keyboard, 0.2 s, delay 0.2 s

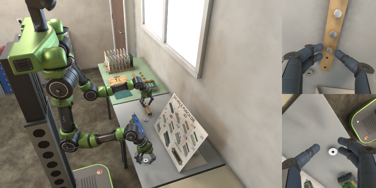R -1 1043 804, 0 100 0, -97 0 23, 38, tips 0 -28 145, 12 27 146, -12 27 146. L 21 1057 1364, 0 100 0, 92 0 40, 23, tips 0 20 145, 12 -20 146, -12 -20 146. Base. Camera 1935, -1 57 82, 100 2 0

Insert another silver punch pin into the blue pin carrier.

L> x6 thumb 0 -4 0 index 0 4 -1 middle 0 -2 0
